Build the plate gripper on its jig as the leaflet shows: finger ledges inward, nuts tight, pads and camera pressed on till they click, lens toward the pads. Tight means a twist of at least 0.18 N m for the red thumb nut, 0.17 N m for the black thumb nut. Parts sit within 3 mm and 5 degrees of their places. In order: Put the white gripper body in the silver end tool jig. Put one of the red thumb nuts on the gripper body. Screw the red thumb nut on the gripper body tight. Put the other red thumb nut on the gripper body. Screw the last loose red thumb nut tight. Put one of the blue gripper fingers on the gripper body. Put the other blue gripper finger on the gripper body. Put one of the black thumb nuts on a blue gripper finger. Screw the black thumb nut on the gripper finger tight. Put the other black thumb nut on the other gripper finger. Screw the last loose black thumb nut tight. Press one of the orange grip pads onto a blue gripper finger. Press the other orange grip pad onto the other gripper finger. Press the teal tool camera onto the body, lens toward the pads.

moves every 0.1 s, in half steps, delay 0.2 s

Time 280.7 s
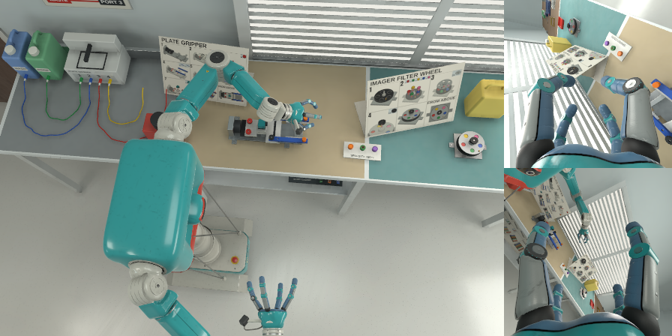C571 R494822269499508600593464504126t500427623i572500623m500572623r428500623e444870214 L534870428580559514481547414054t500533623i534500623m500466623r466500623e444847474

done
